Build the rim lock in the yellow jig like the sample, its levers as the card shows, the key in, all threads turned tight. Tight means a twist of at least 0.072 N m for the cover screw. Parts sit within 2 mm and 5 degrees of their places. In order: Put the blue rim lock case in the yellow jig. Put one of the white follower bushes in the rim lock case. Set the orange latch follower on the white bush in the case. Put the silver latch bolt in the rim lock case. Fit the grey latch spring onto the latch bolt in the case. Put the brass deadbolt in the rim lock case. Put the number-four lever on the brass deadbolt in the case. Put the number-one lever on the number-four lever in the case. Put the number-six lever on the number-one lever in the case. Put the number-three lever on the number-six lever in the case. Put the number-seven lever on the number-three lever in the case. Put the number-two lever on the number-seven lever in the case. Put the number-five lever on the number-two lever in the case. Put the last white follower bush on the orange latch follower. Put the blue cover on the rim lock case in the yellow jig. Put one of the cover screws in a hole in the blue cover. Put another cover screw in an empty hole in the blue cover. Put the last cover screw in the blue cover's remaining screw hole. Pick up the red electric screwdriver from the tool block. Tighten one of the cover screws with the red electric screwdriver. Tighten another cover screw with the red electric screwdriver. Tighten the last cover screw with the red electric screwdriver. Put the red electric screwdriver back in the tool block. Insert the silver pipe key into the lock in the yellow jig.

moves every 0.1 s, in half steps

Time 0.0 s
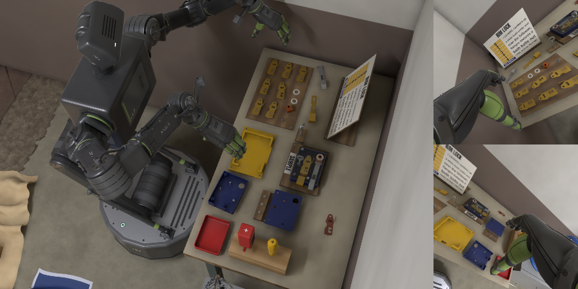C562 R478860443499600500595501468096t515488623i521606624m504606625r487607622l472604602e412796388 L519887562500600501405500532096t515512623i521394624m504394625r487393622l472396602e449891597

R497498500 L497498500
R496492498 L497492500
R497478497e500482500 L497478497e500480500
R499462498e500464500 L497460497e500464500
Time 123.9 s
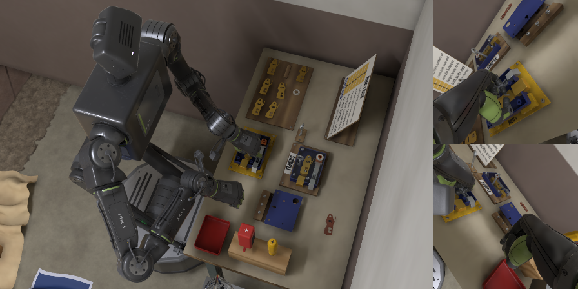C562 R480915421500600500600500509000t521544580i518547624m506544574r490540566l478539560e415868354 L497934471501598521407493535001t518465605i519441607m506457570r490460562l479460556e444911534

Lt499509501m500500502r500500502
Lt499506501m500500503r500500502l500501501
Lt500504500m500500502
hold
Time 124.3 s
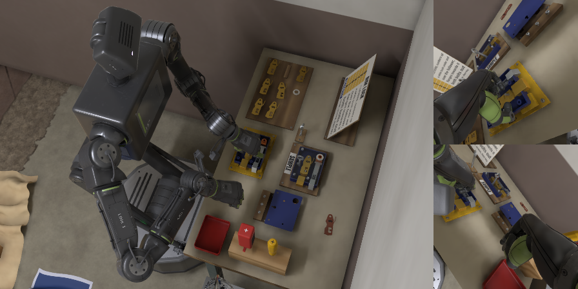C562 R480915421500600500600500509000t521544580i518547624m506544574r490540566l478539560e415868354 L497933471501598521407493535018t516476606i517429608m506457574r490460566l479461559e444911534

L500494503t500503500l500500501
L501480507
L504468520t500501500
L512470548496500498500t500499500
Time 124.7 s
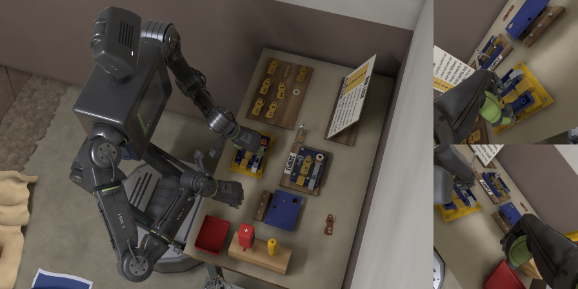C562 R480915421500600500600500509000t521544580i518547624m506544574r490540566l478539560e415868354 L498930472501598521407493535021t517479606i517429608m506457574r490460566l479461560e445911535

L520478575494500500500
L524484594494500500500
L527486601493500498500
L527490604492498499500
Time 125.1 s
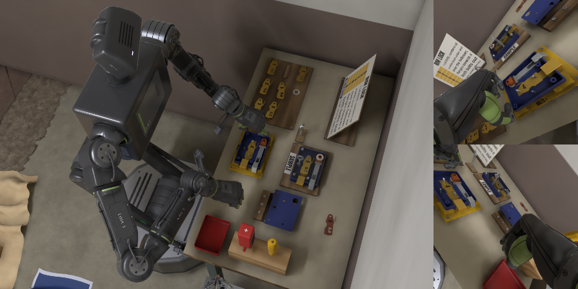C562 R480915421500600500600500509000t521544580i518547624m506544574r490540566l478539560e415868354 L502926488501598517407495536020t517478606i517429608m506457574r490460566l479461560e443907552

L527494604493498501500
L529496603494500500500
L529496603493500498500
L527500604493498498500
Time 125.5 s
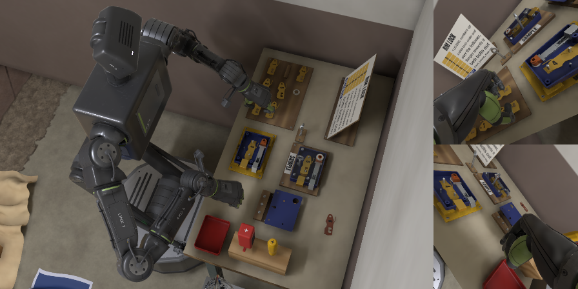C562 R480915421500600500600500509000t521544580i518547624m506544574r490540566l478539560e415868354 L509925513502599511407498536020t517477606i517429608m506457574r490460566l479461560e436897573

L527502604494498500500
L527504604494500500500
L529506603493500498500
L529510603495498497500
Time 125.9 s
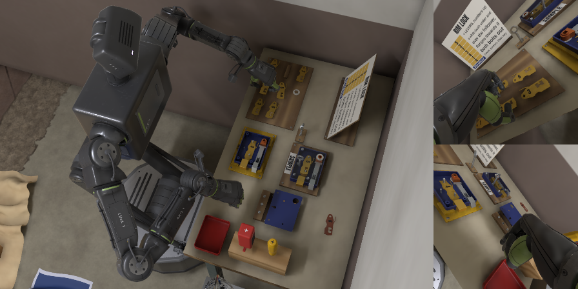C562 R480915421500600500600500509000t521544580i518547624m506544574r490540566l478539560e415868354 L515926536502600505407500536020t517477606i517429608m506457574r490460566l479461560e429884586

L526512600496498498500
L522512589494500500500
L520512575496500498500
L516510555497498500500
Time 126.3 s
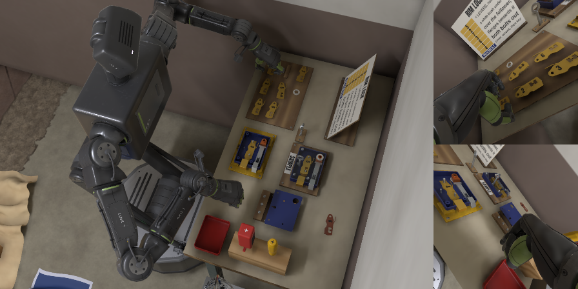C562 R480915421500600500600500509000t521544580i518547624m506544574r490540566l478539560e415868354 L520929556503600501406502535020t517477606i517429608m506457574r490460566l479461560e426876592

L510508536
L503502516499500498500
hold
hold
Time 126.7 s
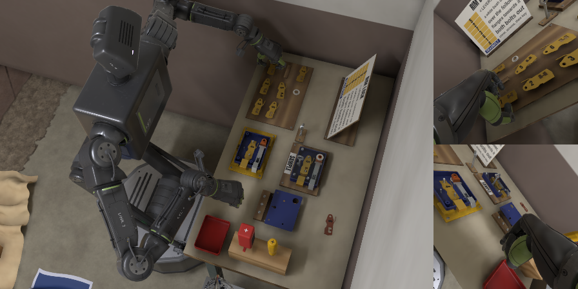C562 R480915421500600500600500509000t521544580i518547624m506544574r490540566l478539560e415868354 L522930561503600500406503535020t517477606i517429608m506457574r490460566l479461560e426874593

hold
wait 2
L499498496
L498498494
hold
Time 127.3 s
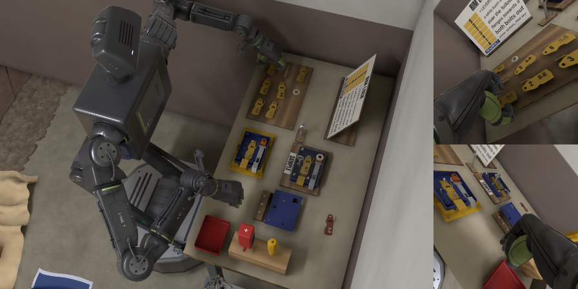C562 R480915421500600500600500509000t521544580i518547624m506544574r490540566l478539560e415868354 L521930560503600500406503535020t517477606i517429608m506457574r490460566l479461560e426874593

hold
L499500498
L502510499501500502500
L505520496
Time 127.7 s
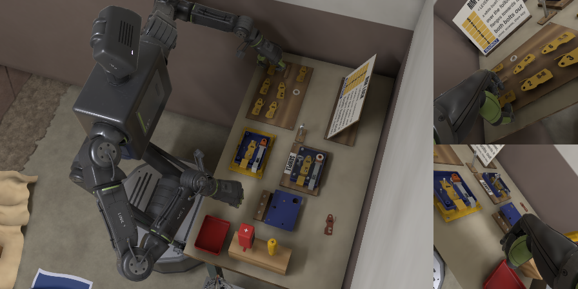C562 R480915421500600500600500509000t521544580i518547624m506544574r490540566l478539560e415868354 L522932560503600500406502535020t517477606i517429608m506457574r490460566l479461560e426875593

L505522496
L500520497
L497510500502500499500
hold
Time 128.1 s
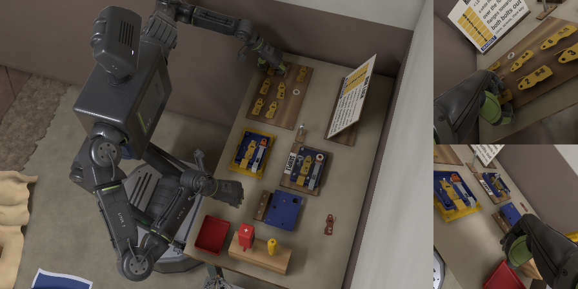C562 R480915421500600500600500509000t521544580i518547624m506544574r490540566l478539560e415868354 L522936560503600501406502535020t517477606i517429608m506457574r490460566l479461560e427877592

L499498498
hold
Lt501494500i501506500
Li500502500
Lt500497499i500503499m500500499r500500499l500500499
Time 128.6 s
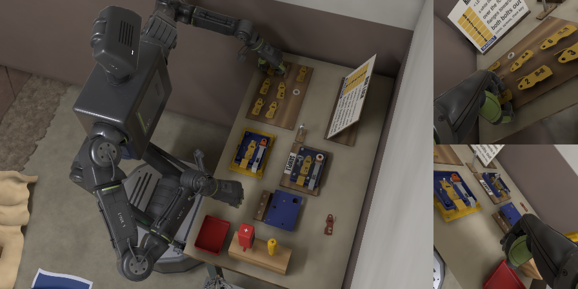C562 R480915421500600500600500509000t521544580i518547624m506544574r490540566l478539560e415868354 L522936560503600501406502535016t517475606i517432608m506457574r490460566l479461560e427877591

Lt500493500i500505500m500499500r499500500l501500500
Li501505500
Lt500499501m500500501
Lt500502499i500501499
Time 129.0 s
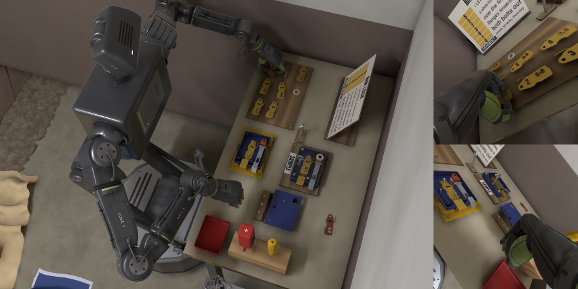C562 R480915421500600500600500509000t521544580i518547624m506544574r490540566l478539560e415868354 L522936560503600501406503535010t517470607i518434608m506456574r490460566l479461560e427877592

Lt500500498i500503498m500500498r500500498l500500498
L499496498m500500497r500500497
L498482494t501497499i501504499m500500497l500500497
L495468486m500500497r500500497
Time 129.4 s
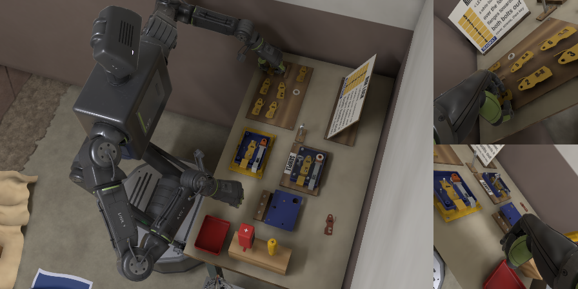C562 R480915421500600500600500509000t521544580i518547624m506544574r490540566l478539560e415868354 L522935559503600501406503535010t517471606i518436607m506456572r490460564l479461558e427876592

L486468459t500497499m500500497r500500497l501500498
L478474432m500500497l500499498
L473478412r500499498
L471478400
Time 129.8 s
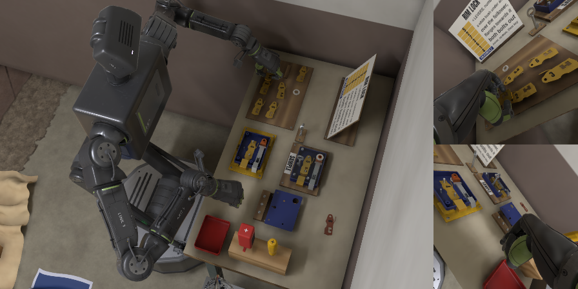C562 R480915421500600500600500509000t521544580i518547624m506544574r490540566l478539560e415868354 L519930549503600501406503535010t518471606i518436607m506456569r490460561l479460555e427880589

L470480399
L470484399498502501500
L470488399
L470490399
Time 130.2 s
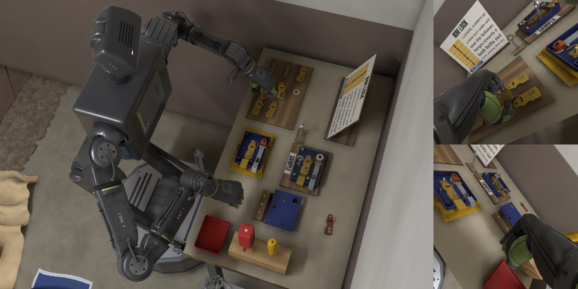C562 R480915421500600500600500509000t521544580i518547624m506544574r490540566l478539560e415868354 L512926524503600501406502535010t517471606i518436608m506456568r490459560l478460555e430889581

L470494399
L470496399
L470498399
L470500399
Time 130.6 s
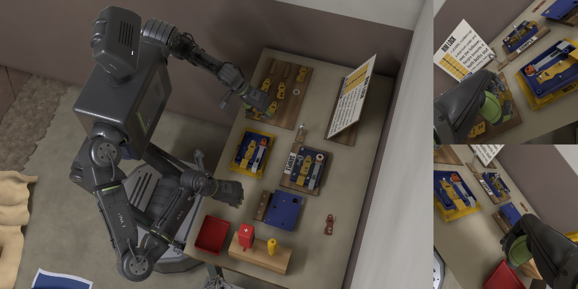C562 R480915421500600500600500509000t521544580i518547624m506544574r490540566l478539560e415868354 L506926501503600501406502535010t517471606i518435608m506456568r490459560l478460555e435901566

L468504400
L468508403499502498500
L472508410
L477510425
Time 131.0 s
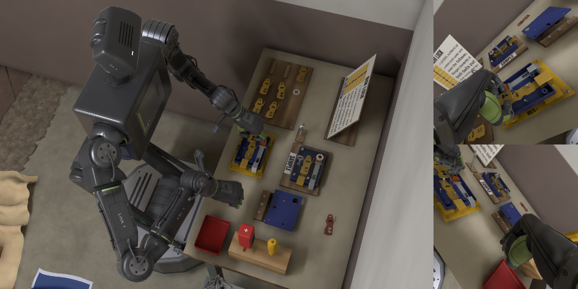C562 R480915421500600500600500509000t521544580i518547624m506544574r490540566l478539560e415868354 L500927480503600501407503535010t517471606i518435608m506456568r490459560l478460555e437909548

L481510442
L486508462
L493502483
L497500497
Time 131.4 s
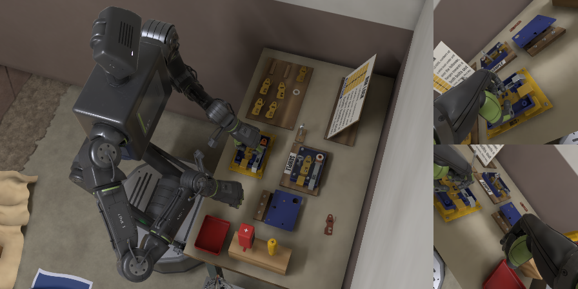C562 R480915421500600500600500509000t521544580i518547624m506544574r490540566l478539560e415868354 L497929470503600501407503535010t517471606i518435608m506456568r490459560l478460555e436911539

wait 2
L498498501
hold
L500498503
L500498506
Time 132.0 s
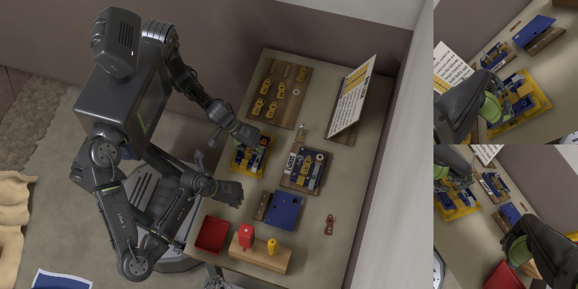C562 R480915421500600500600500509000t521544580i518547624m506544574r490540566l478539560e415868354 L498929471503600501407503536010t517471606i518435608m506456568r490459560l478460555e436911539

hold
hold
hold
L497504500510498505500
L497512500516498510500
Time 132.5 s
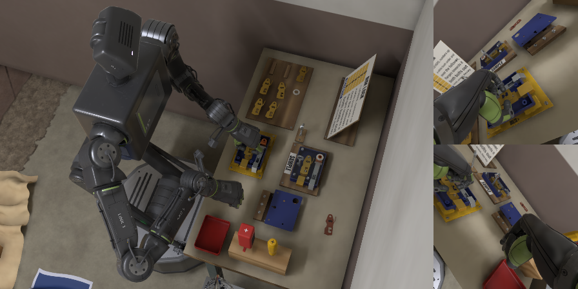C562 R480915421500600500600500509000t521544580i518547624m506544574r490540566l478539560e415868354 L497930471502600503406500535010t517471606i518435608m506456568r490459560l478460555e437911538

L499512498512498508500
L500510500505500506500
L498510501501500504500e511498504
L498508501501500504500e516496510
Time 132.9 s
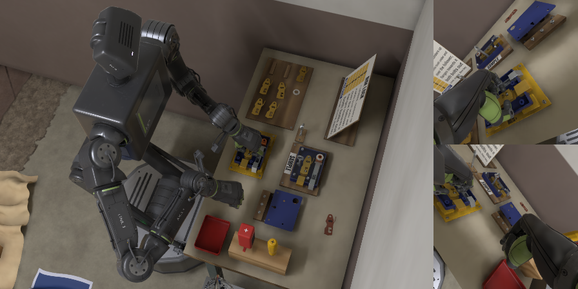C562 R480915421500600500600500509000t521544580i518547624m506544574r490540566l478539560e415868354 L497933471496600509406494534010t517471606i518435608m506456568r490459560l478460555e439911536

L498504501
Lt501496498i500505498m500500499r500499499l501500499
Lm500499498r500499498l501499498
L498498501
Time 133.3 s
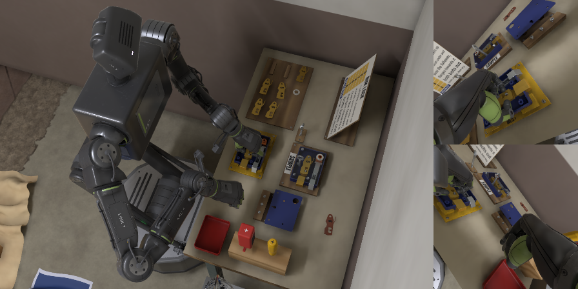C562 R480915421500600500600500509000t521544580i518547624m506544574r490540566l478539560e415868354 L497934471495599510406492534010t517471606i518435608m506456567r490458560l479460554e441911537

Lm500500498l500500499
Lt500499500i500502500m500501500r500500501l500501501
Lt500501500i500499500m500501501
Lt500504500i500497500
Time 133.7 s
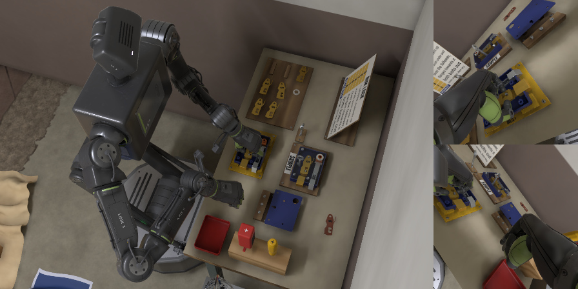C562 R480915421500600500600500509000t521544580i518547624m506544574r490540566l478539560e415868354 L497934471495599510406492534010t517471606i517435608m506456566r490458559l478460554e441911537

Lt499506500i499494500m500500501
Lt499506502i499494500m500500504r500500502l500500502
Lt499505501m500500505l500500503
Lt500504500m500500505
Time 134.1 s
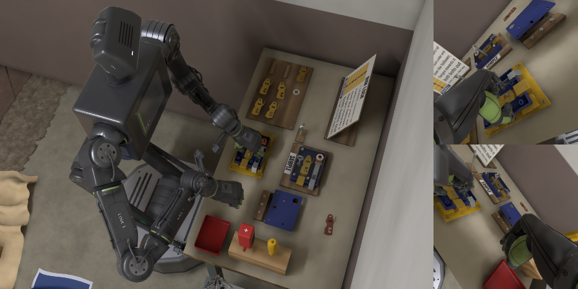C562 R480915421500600500600500509000t521544580i518547624m506544574r490540566l478539560e415868354 L497933471495599510406492534019t516477607i517429608m506457571r490458561l478460556e441911537

L498498504m500500504r500500502
L500484506r500500502l500500502
L503468513499500498500r500500502
L517466535497500497500t500499500r500500502
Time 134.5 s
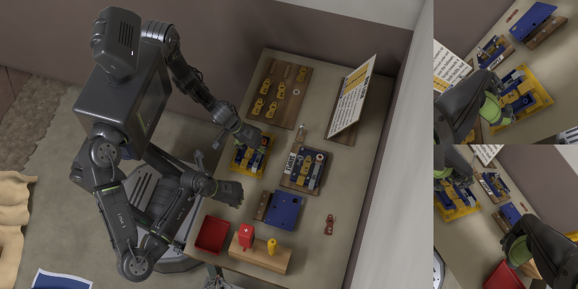C562 R480915421500600500600500509000t521544580i518547624m506544574r490540566l478539560e415868354 L498929473496600509406493534022t517479606i517429608m506457574r490458564l478460558e442911537

L531472563496502495500t500498500
L540482582493502495500r500501501l501501501
L543490592493502495500r500501501
L546496595495502494500
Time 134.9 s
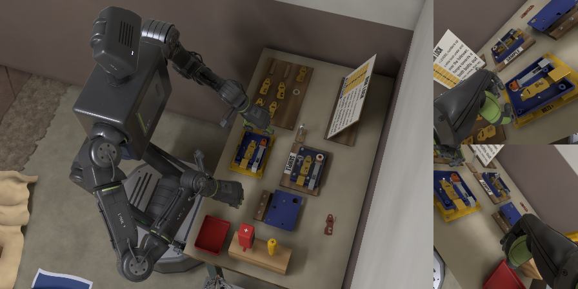C562 R480915421500600500600500509000t521544580i518547624m506544574r490540566l478539560e415868354 L507926491499600505407498536020t517477606i517429608m506457574r490459565l479461559e442907551

L545504594493502492500r500501501
L541512584495502494500
L535516573496502495500
L525514553496502495500
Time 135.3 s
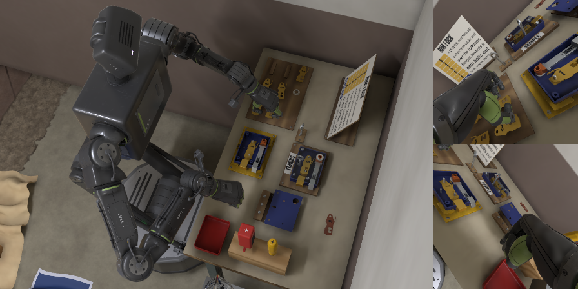C562 R480915421500600500600500509000t521544580i518547624m506544574r490540566l478539560e415868354 L516929508503600501407503538019t517477606i517429608m506457574r490460566l479461560e439900568

L516512537
L507506517499500498500
L502500506
hold
hold
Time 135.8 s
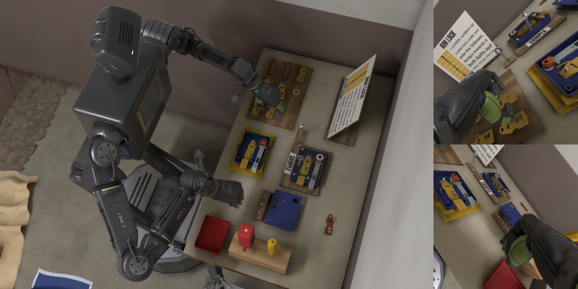C562 R480915421500600500600500509000t521544580i518547624m506544574r490540566l478539560e415868354 L518930512504600500408504538019t517477606i517429608m506457574r490460566l479461560e437897571

hold
hold
L497500497
hold
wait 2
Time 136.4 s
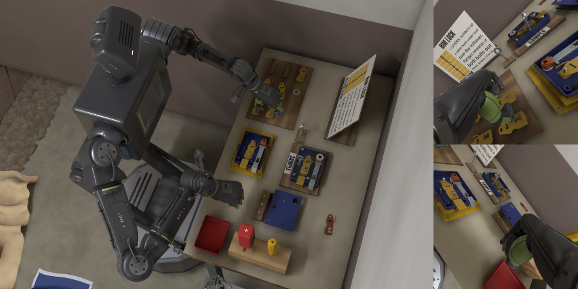C562 R480915421500600500600500509000t521544580i518547624m506544574r490540566l478539560e415868354 L517930511504600500408504538019t517477606i517429608m506457574r490460566l479461560e437897571

L502508499501500502500
L503520497
L502522499
L500518500
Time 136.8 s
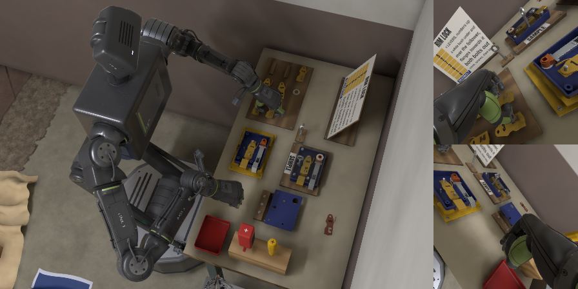C562 R480915421500600500600500509000t521544580i518547624m506544574r490540566l478539560e415868354 L518934511503600500408503538019t517477606i517429608m506457574r490460566l479461560e437898570

L498510501
L497502500
hold
hold
Lt501490500i501511500
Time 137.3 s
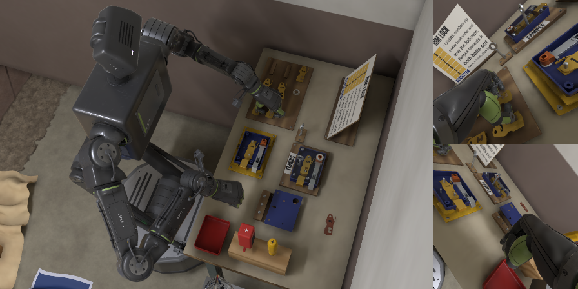C562 R480915421500600500600500509000t521544580i518547624m506544574r490540566l478539560e415868354 L518936511503600500408503538019t517477606i517429608m506457574r490460566l479461560e436898570

Lt500498500i500502499
Lt501497500i501504500
Lt500498500i500501499
Lt500500499i501505499m500500499r500500499l500500499
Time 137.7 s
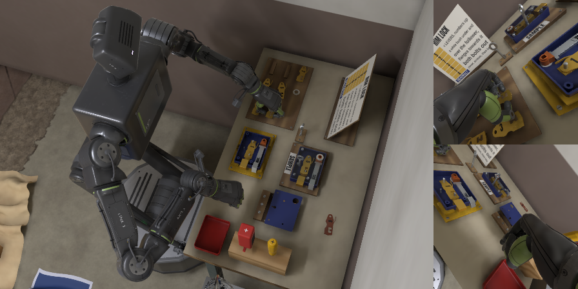C562 R480915421500600500600500509000t521544580i518547624m506544574r490540566l478539560e415868354 L518936511503600500408503538013t517473606i517433608m506457574r490460566l479461560e436898570

Lt500498498i501507498m500500497r500500497l500500497
Lt500498498i501507498l501500497
Lt501494498i501507498m500500497r500500497
L497490497m500500497r500500497l501499497
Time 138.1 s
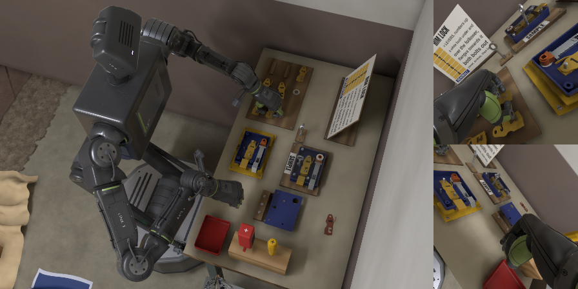C562 R480915421500600500600500509000t521544580i518547624m506544574r490540566l478539560e415868354 L518936511503600500408503538011t517472606i518436608m506457571r490460563l479461557e436898570

L495474494m500500497
L486464478m500500497r500500497
L475462453m500500497r500500497l500500498
L462468429
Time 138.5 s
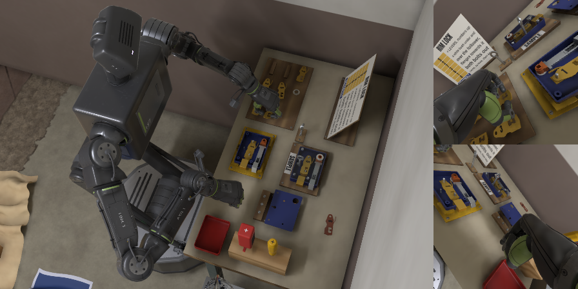C562 R480915421500600500600500509000t521544580i518547624m506544574r490540566l478539560e415868354 L516930507504600500408503538011t518472607i518436608m506457568r490460560l479460554e438900567

L454474418501498502500m500500497r500499498l500500498
L451482410
L450490406500498500500
L452500412t499495497i501508496m500499498r499499499l500499499
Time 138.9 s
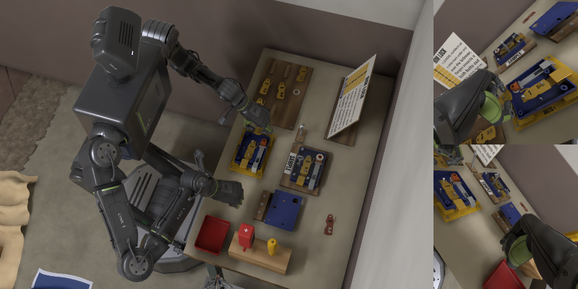C562 R480915421500600500600500509000t521544580i518547624m506544574r490540566l478539560e415868354 L505926486503600501407503537011t518472607i518436608m506457564r490459558l479460552e439908551

L457508423500498500500
L464512438
L475512456m500499500r500499499l500499499
L483508475
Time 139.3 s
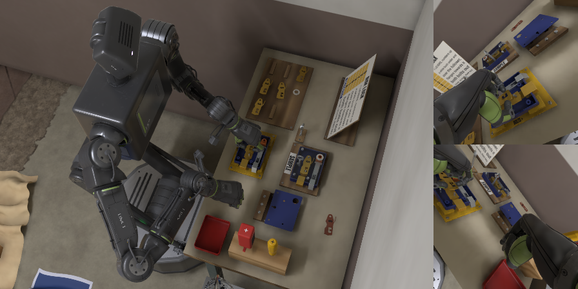C562 R480915421500600500600500509000t521544580i518547624m506544574r490540566l478539560e415868354 L498928471503600501407503536011t518472607i517436608m506455563r490459557l478459551e436911539

L492502491
hold
hold
hold
hold
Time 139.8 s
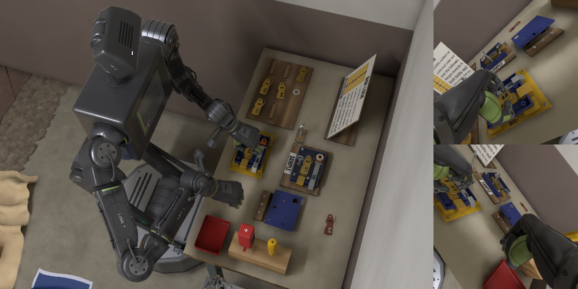C562 R480915421500600500600500509000t521544580i518547624m506544574r490540566l478539560e415868354 L497929470503600501407503536012t518472607i517436608m506455563r490458556l478458551e435911538

L501500504
Le505500506
hold
hold
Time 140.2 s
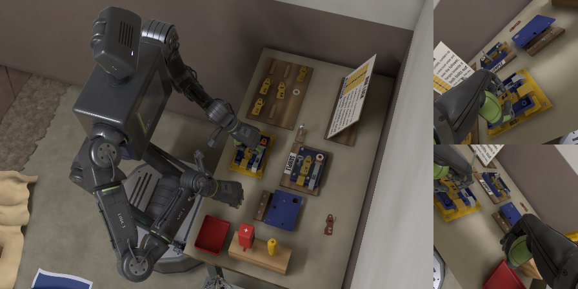C562 R480915421500600500600500509000t521544580i518547624m506544574r490540566l478539560e415868354 L497929470503600501407503536012t518472607i517436608m506455563r490458556l478458551e436911539

hold
L499504498514502498500
L499510498528504499500
L499510498523504502500e531498481
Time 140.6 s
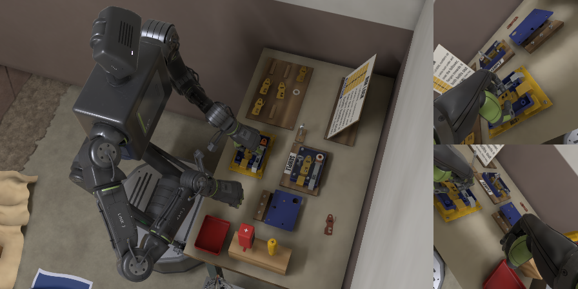C562 R480915421500600500600500509000t521544580i518547624m506544574r490540566l478539560e415868354 L497930471504599511407499537012t518472607i517436608m506455563r490458556l478458551e439911536

L499510498513504502500e529496496
L500512503507502505500e522496504
L500512503e518496505
L498506501500500503500t499496498r500499499
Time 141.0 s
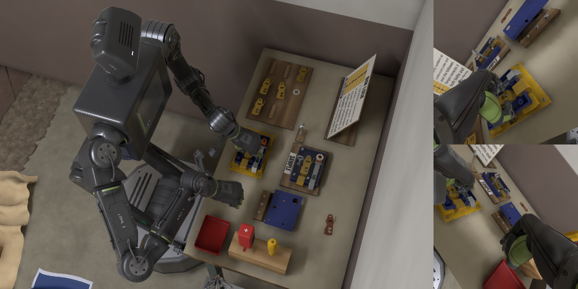C562 R480915421500600500600500509000t521544580i518547624m506544574r490540566l478539560e415868354 L497933471501598518408494538012t518472607i517436608m506455563r490458556l478458551e444911536

hold
L498498501500500500500
Lt500495498i501507498
Lt501496499i501504500
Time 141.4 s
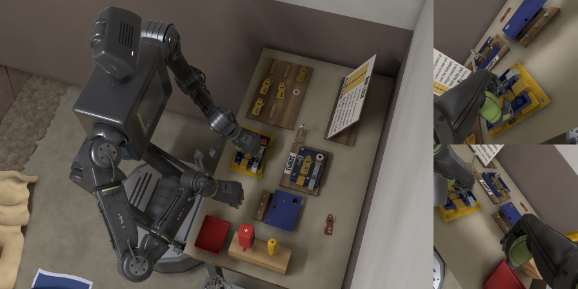C562 R480915421500600500600500509000t521544580i518547624m506544574r490540566l478539560e415868354 L497933471501598518408493538005t517469605i519442605m506455563r490457556l478458551e444911536

hold
Lt500501500i500499500m500501502r500501502l500501501
Lt499508501i498491501m500500506r500501504l501502505
Lt499510503i498486502m500501510r500502508l501502508
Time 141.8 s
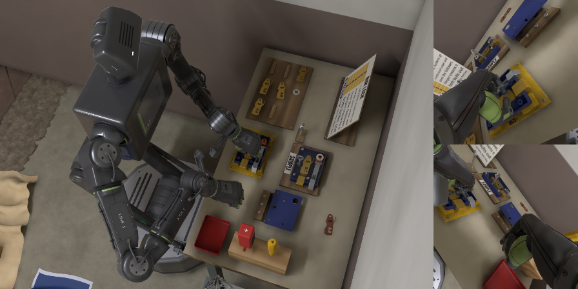C562 R480915421500600500600500509000t521544580i518547624m506544574r490540566l478539560e415868354 L497933470500598518408493538004t518468605i519441606m506456565r490458557l478459552e444911536

Lt499509503r500501505
Lt499505501
Lt500504500m500500502r500500502l500500502
hold
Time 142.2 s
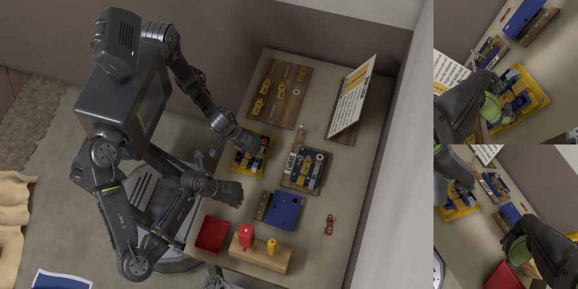C562 R480915421500600500600500509000t521544580i518547624m506544574r490540566l478539560e415868354 L497933470500598518408493538019t517477606i517430608m506456574r490459564l479461559e444911536

L498496504r500500502
L498482507t500502500r500500502
L502468514t500501500
L507464542496498498500t500499500
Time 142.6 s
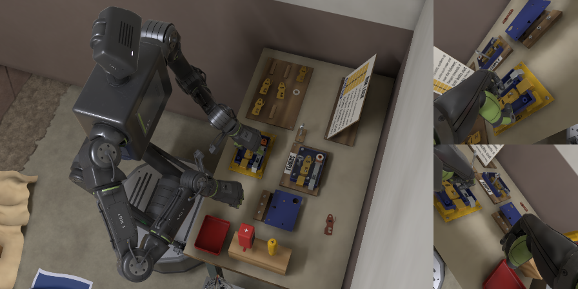C562 R480915421500600500600500509000t521544580i518547624m506544574r490540566l478539560e415868354 L498929473501598517408494538020t517478606i517430608m506456574r490459566l479461560e445910536

L512472572492498499500t500499500
L515482593489498499500
L517490605487496498500
L518500606489496496500
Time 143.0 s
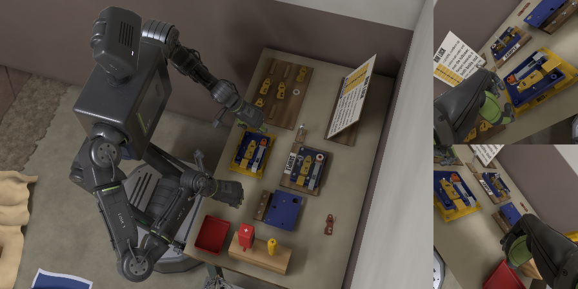C562 R480915421500600500600500509000t521544580i518547624m506544574r490540566l478539560e415868354 L501926493502600509407498537019t517477606i517430608m506456574r490459566l479461560e440906555

L519508603490496498500e461446611
L516514595490498498500
L513516582490498498500
L510516563493498498500
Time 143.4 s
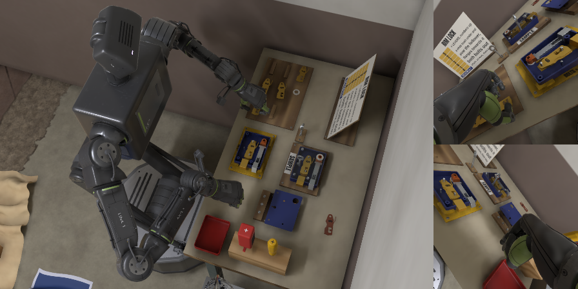C562 R480915421500600500600500509000t521544580i518547624m506544574r490540566l478539560e415868354 L504929512503600502406502535019t517477606i517430608m506456574r490459566l479461560e431894576

L507512542496498498500
L502506520
L500502506
hold
hold
